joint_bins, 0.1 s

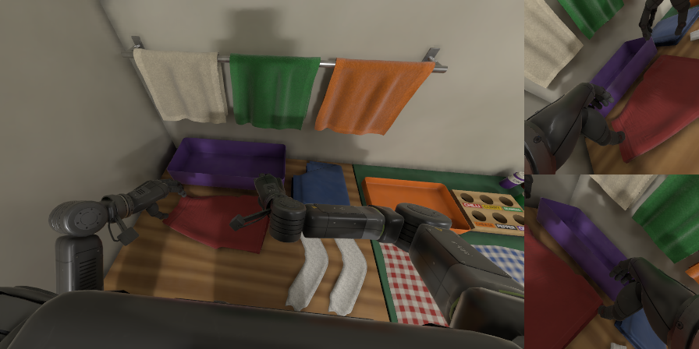R joints 51 22 -85 126 2 -89 74, 368 35 910, 26 9 -96, 91 31 27, 64, tips 15 8 124, 21 86 125, 4 86 125, -13 87 122, -28 90 109. L joints -17 19 31 136 56 -81 -27, 316 307 912, 21 -10 -97, -87 43 -23, 64, tips 15 -7 125, 21 -86 126, 4 -87 125, -13 -87 121, -27 -87 109. Torso joints 335. Base. Head 5 52. Camera 71 8 1419, 60 5 -80, 9 -100 0

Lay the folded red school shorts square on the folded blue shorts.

130 127 129 125 135 133 123 172 128 128 128 128 128 128 128 128 128 128 128 128 128 128 128 129 131 125 128 132 125 125 172 128 128 128 128 128 128 128 128 128 128 128 128 128 128 128 128 128 128 128 128 128
